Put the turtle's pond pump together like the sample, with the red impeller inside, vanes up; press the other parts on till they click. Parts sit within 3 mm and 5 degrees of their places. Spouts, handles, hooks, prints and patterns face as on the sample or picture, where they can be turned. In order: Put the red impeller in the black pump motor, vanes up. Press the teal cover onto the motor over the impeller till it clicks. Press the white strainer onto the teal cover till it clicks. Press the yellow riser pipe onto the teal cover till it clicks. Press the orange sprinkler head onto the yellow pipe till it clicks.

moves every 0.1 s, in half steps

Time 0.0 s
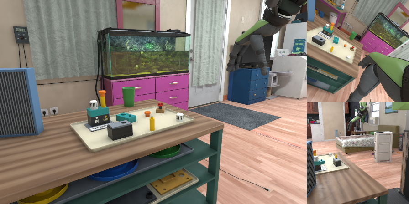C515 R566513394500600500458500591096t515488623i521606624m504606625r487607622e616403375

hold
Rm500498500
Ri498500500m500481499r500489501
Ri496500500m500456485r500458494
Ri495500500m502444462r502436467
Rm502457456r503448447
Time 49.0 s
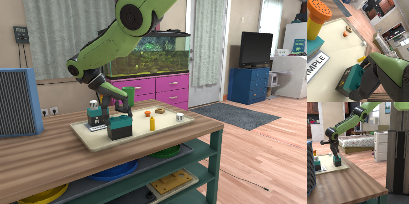C515 R467558411511596476588503548047t513507624i514592626m506545563r490543556e491478369

R502510496t503525498i502475500
R503502501t501509500i501492501
R501500502499500498500t500499500i500501500
R500498500t500498500i500502500
R500486500501500497500t500497500i500503500
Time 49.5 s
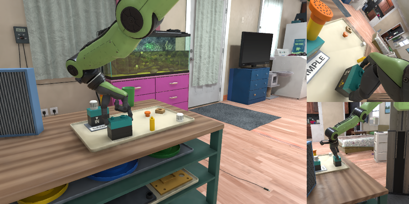C515 R467558412512596475587502548050t513504624i515594626m506545563r490543556e491479369

R500468500499496496500t500497500i500504500
R497454502501488494500t501488500i500509499m500499505r500498504
R496450501501478497500t501490500i500506499m500498507r500499505
R490464499498472501500t501494500i500502500m500498508r500499505
R486480500493468504500t501500500i500498501m500500506r500499506
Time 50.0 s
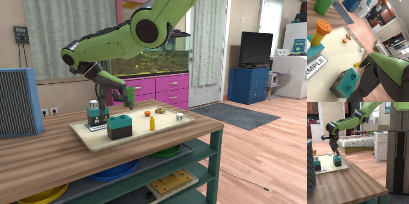C515 R466548412518596477580500560065t514493624i515602625m506543570r490542560e499484370

R484492501492466506500m500501504
R483496499494466506500r500499504
R483496499494466506500
R483494497494466506500m500500501
R483492497495466503500
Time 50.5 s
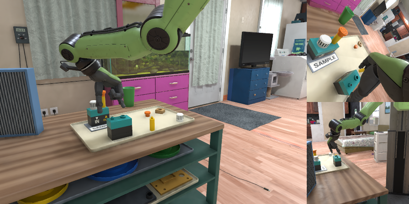C515 R462546412520595478558507581062t515494624i515598626m506544574r490540566e505488371

R485490496495468503500
R487488494497472502500
R491488494499478503500
R495494496499486503500
hold
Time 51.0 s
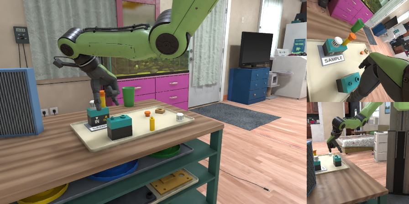C515 R459543411522595480538510592062t515494624i515598626m506544574r490540566e509490371

R500500500500500500500
hold
B500500499
B501500493
B502500481
B504500466
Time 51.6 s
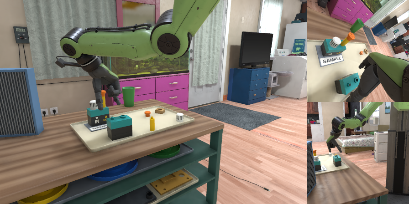C515 R462543413522595480540510591062t515494624i515598626m506544574r490540566e510490372

B505500453
R501500502 B507500443
R501500502 B508500434
B509499427
B509499423
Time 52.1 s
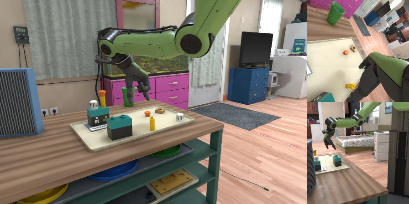C515 R489543431518595476558510581062t515494624i515598626m506544574r490540566e528490381

B509499422
B509499424
R502500499 B508499427
B508499435
B507499443
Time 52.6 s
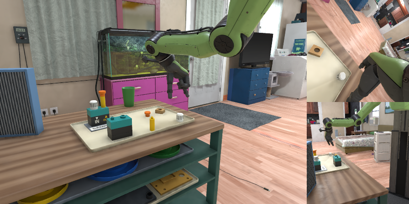C515 R528544444510595472578510562062t515494624i515598626m506544574r490540566e552490386

R499500498 B505500455
B503500467
R499498498 B502500480
R499498498
R497498499
